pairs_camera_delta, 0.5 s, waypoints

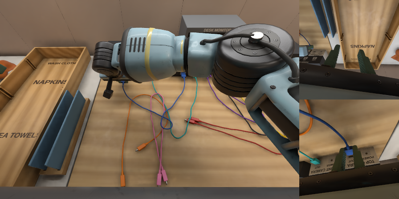R -114 -83 553, 0 12 99, -100 0 0, 19. L -389 -81 309, 7 38 92, -96 -21 15, 45. Base. Head 0 53. Camera 433, 0 -60 -80

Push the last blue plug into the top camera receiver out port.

R: position x=+5 y=-22 z=+29 rotation rx=+0.9 ry=+0.0 rz=+0.0 grip=-19 | L: position x=+0 y=+0 z=+0 | base forward=+0 left=+0 turn_left=+0.0 | head pan=+0.0 tilt=-0.1
